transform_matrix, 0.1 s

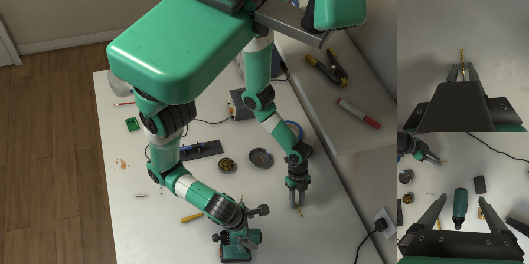R 242 -155 255, 27 34 -90, 62 -78 -11, 80. L 297 123 19, 29 -20 -94, -56 -83 0, 24. Base. Camera 361 -586 1346, -34 47 -82, 81 58 0
right matrix: 0.740 0.615 0.273 0.242 0.525 -0.781 0.339 -0.155 0.422 -0.108 -0.900 0.255; gripper: 0.080
left matrix: 0.775 -0.560 0.292 0.297 -0.525 -0.828 -0.195 0.123 0.351 -0.002 -0.936 0.019; gripper: 0.024
base: 0.000 0.000 0.000

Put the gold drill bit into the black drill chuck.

left matrix: 0.775 -0.560 0.292 0.297 -0.525 -0.828 -0.195 0.123 0.351 -0.003 -0.936 0.017
